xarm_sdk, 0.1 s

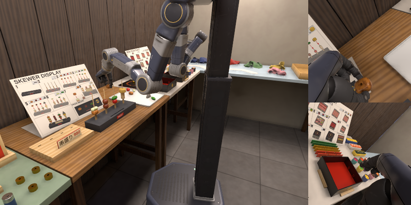R 41 -560 253, 15 -31 -94, 40 -85 34, 96, tips 15 -12 123, 21 106 124, 4 106 125, -13 107 122, -28 104 102. L 503 -72 147, -8 -15 -98, -87 49 0, 13, tips 15 -27 124, 15 -64 125, 7 -45 63, -10 -42 56, -22 -41 51. Base. Camera 40 967 497, 16 -91 -39, -99 -17 -1
right.set_servo_cartesian([40.9, -560.4, 252.8, 160.0, -0.1, 25.0])
right.set_gripper_position(850)
right.move_thumb(15.0, -12.1, 123.1)
right.move_index(21.1, 105.7, 124.2)
right.move_middle(4.0, 106.3, 125.3)
right.move_ring(-12.5, 106.7, 121.6)
right.move_little(-28.1, 104.4, 102.2)
left.set_servo_cartesian([503.3, -71.8, 147.1, -179.9, -10.2, -119.2])
left.set_gripper_position(111)
left.move_thumb(15.1, -27.1, 123.9)
left.move_index(15.3, -64.4, 125.4)
left.move_middle(6.7, -44.8, 63.0)
left.move_ring(-9.9, -42.0, 56.2)
left.move_little(-21.7, -41.4, 51.0)
base.move(0.0, 0.0, 0.0)

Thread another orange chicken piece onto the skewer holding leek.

right.set_servo_cartesian([40.8, -560.3, 252.9, 159.9, -0.1, 25.0])
right.move_thumb(14.9, -12.0, 123.1)
left.set_servo_cartesian([505.4, -21.6, 164.4, -179.9, -10.1, -117.2])
left.set_gripper_position(0)
left.move_thumb(15.8, -37.6, 122.1)
left.move_index(17.0, -53.4, 122.5)
left.move_middle(6.6, -44.8, 62.9)
left.move_ring(-10.0, -41.9, 56.3)
left.move_little(-21.2, -40.9, 51.3)
base.move(-0.1, 0.0, 0.0)
